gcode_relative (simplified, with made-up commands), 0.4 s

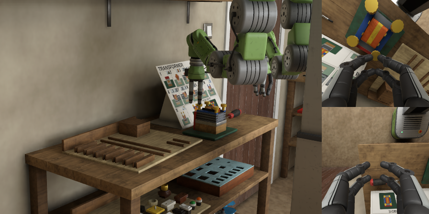R 332 -505 135, 0 0 -100, 0 100 0, 22, tips 18 -19 147, 18 19 147, -18 19 147, -18 -19 146. L 465 -116 140, 0 0 -100, -53 85 0, 9, tips 19 12 145, 18 -13 146, -18 -6 144, -18 6 144. Base. Camera -513 1476 536, 57 -79 -22, -81 -59 2

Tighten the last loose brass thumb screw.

T1 G91 G1 X0.0 Y0.0 Z0.0 A0.0 B0.0 C0.0 S22.6
T2 G91 G1 X1.4 Y-13.5 Z0.0 A-0.1 B0.2 C-45.8 S0.0
